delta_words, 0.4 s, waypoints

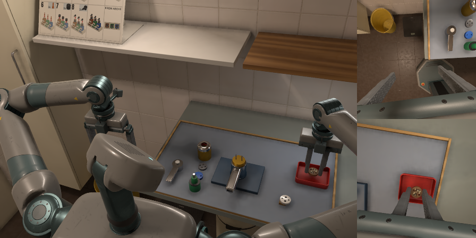R 400 910 809, 0 100 0, 93 0 -38, 33. L -284 790 831, 0 100 0, 96 0 -29, 128. Camera 965, -5 62 78, 100 8 0

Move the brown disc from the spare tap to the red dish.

R down 25 near 1 tipaway 0 close 33 L right 0 tipaway 0
